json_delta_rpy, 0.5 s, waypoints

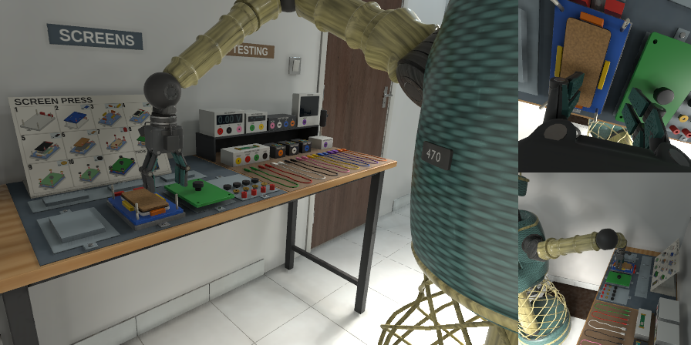R 639 -423 70, 2 1 -100, -82 -57 -2, 76. Base. Camera 487 412 349, -10 -95 -29, -99 10 3

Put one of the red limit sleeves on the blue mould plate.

{"arm": {"position": {"x": -190.4, "y": -43.4, "z": -18.3}, "rotation": {"roll": -0.3, "pitch": 1.0, "yaw": 0.5}}, "base": {"forward": 0.2, "left": 0.0, "turn_left": 0.1}}
